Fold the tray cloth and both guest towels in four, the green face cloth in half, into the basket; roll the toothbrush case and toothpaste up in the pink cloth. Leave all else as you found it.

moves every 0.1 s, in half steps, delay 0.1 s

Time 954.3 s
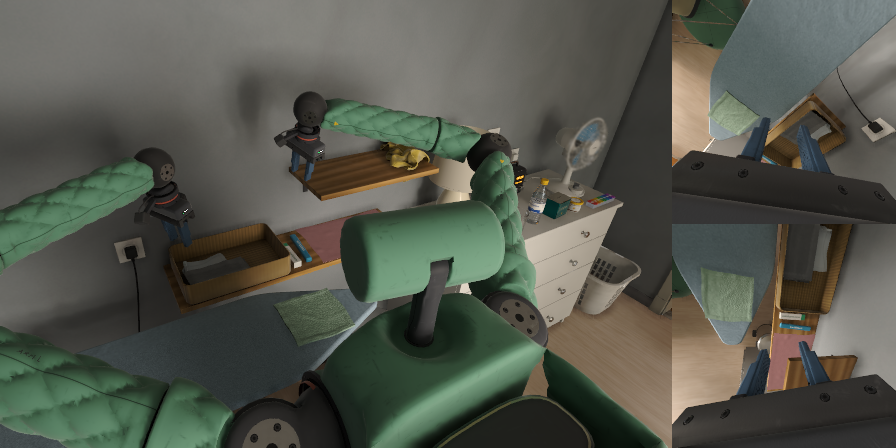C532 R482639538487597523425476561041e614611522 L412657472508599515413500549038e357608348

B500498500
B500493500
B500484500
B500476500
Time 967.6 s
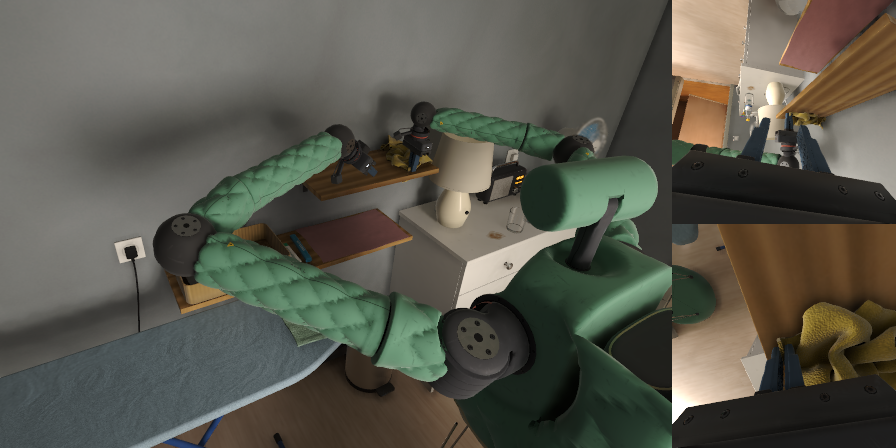C532 R581671623496600506452493588005e701628573 L534639551546563562433479571038e440617412

hold
hold
hold
hold
R500502497
hold
hold
R501500498
hold
hold
hold
hold
hold
hold
hold
R500502497
hold
hold
R501500498
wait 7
R501502496
hold
R501500498
hold
hold
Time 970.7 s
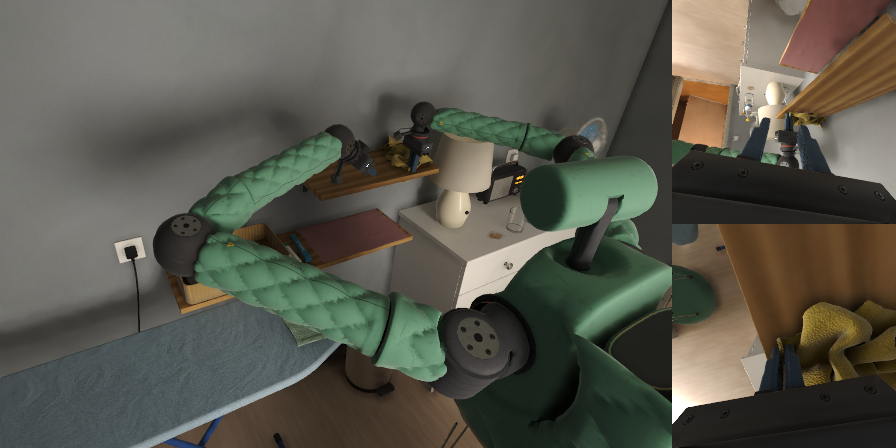C532 R581671623496600506452493588005e701628573 L534639551546563562433479571038e440617411

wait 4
R500502497
hold
hold
hold
R501500498
hold
hold
hold
R500492497 L499498494
R497480498503502500500 L497500490
R494466498504502501495 L494500485
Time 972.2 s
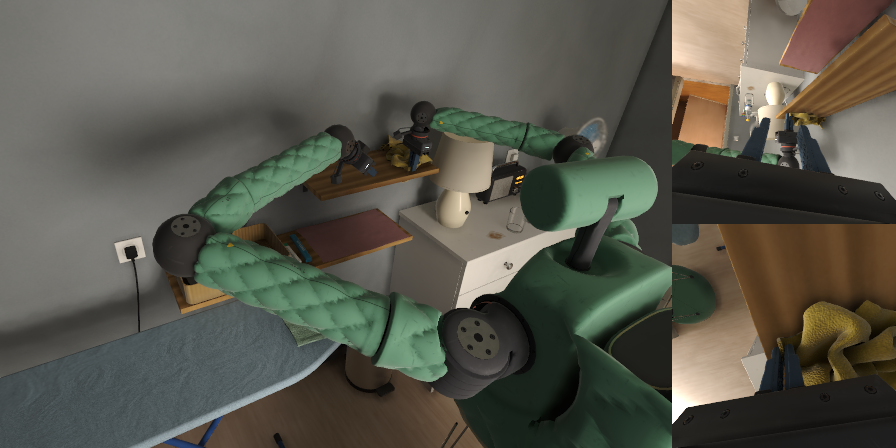C532 R581670623496600506452493588004e701628573 L533639551546563562433479571038e440617411

R492454497 L492500481
R492444497503500502500 L493502477
R491436498506500502500 L492504475
R490434497506500502500 L489504476
